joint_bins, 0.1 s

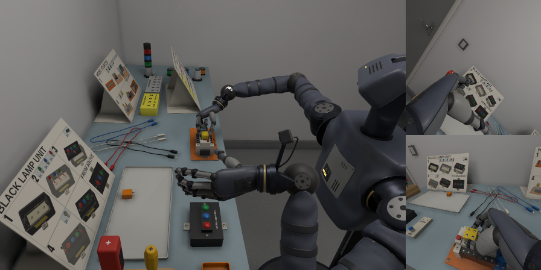R joints 69 94 -79 97 137 -42 -9, 479 -419 94, 2 65 -76, 100 1 3, 12, tips 17 29 124, 15 67 125, 7 45 63, -11 42 56, -22 42 51. L joints 53 27 -23 136 21 -92 120, 531 113 350, 63 -76 -17, -76 -64 4, 96, tips 15 12 123, 21 -106 124, 4 -106 125, -13 -107 122, -28 -104 102. Torso joints 600. Base. Camera 566 624 753, -6 -84 -54, -100 4 5

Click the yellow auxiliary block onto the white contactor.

127 128 127 127 129 129 126 0 128 128 128 128 128 128 128 128 128 128 128 128 128 128 128 128 128 128 128 128 128 128 255 128 128 128 128 128 128 128 128 128 128 128 128 128 128 128 128 128 128 128
